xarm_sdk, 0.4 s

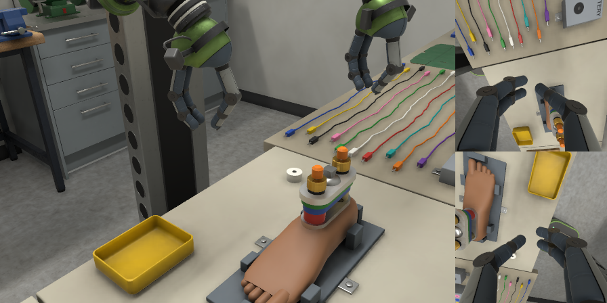R 529 -266 201, 0 -1 -100, -85 -52 0, 17, tips 0 -17 145, 12 16 147, -12 16 147. L 611 40 208, -4 0 -100, 99 -13 -4, 12, tips 0 15 145, 12 -14 147, -12 -14 147. Base. Camera 1043 -606 464, -71 53 -47, 61 79 -4
right.set_servo_cartesian([528.6, -266.2, 200.7, 180.0, -0.4, -58.6])
right.set_gripper_position(111)
right.move_thumb(0.0, -17.3, 145.2)
right.move_index(11.5, 16.4, 146.9)
right.move_middle(-11.5, 16.4, 146.9)
left.set_servo_cartesian([611.2, 39.5, 207.9, -177.5, 0.1, 82.8])
left.set_gripper_position(83)
left.move_thumb(0.0, 15.0, 145.5)
left.move_index(11.5, -14.3, 146.6)
left.move_middle(-11.5, -14.3, 146.6)
base.move(0.0, 0.0, 0.0)

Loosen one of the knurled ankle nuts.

right.set_servo_cartesian([530.0, -269.5, 199.2, 180.0, -0.3, -58.6])
right.set_gripper_position(113)
right.move_thumb(0.0, -17.5, 146.0)
right.move_index(11.5, 16.7, 147.0)
right.move_middle(-11.5, 16.7, 147.0)
left.set_servo_cartesian([612.6, 36.2, 207.4, -177.4, -0.1, 82.8])
left.set_gripper_position(86)
left.move_thumb(0.0, 15.3, 145.6)
left.move_index(11.5, -15.0, 147.0)
left.move_middle(-11.5, -15.0, 147.0)
base.move(17.0, -66.1, 2.5)
